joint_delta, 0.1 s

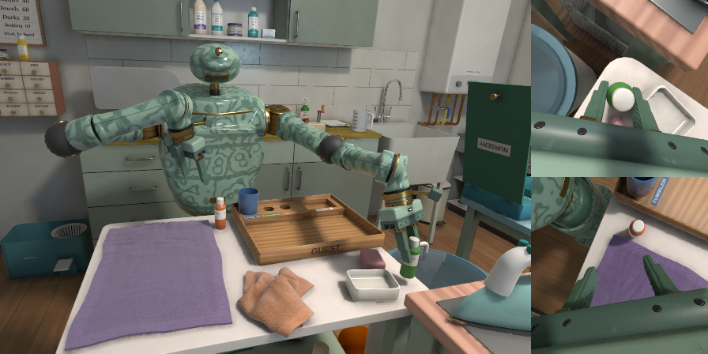R joints 103 41 -69 123 -107 116 -79, 385 -109 182, -18 23 -96, 81 59 -1, 66. L joints 92 19 -49 33 68 -91 -128, 780 343 80, 41 14 -90, 31 -95 0, 32. Torso joints 210. Base. Camera 1315 -214 495, -89 31 -32, 32 95 4

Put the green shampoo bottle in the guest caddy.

L490534523629543364639490 B500500500
